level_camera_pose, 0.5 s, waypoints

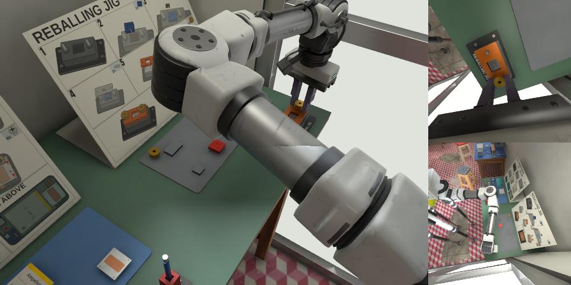R 224 493 613, 0 100 1, -73 0 68, 22. Base. Camera 546, 2 72 69, 100 -3 0
R556623403500600501427500568022 B500500500

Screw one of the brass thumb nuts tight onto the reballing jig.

R556624403500600500437500578037
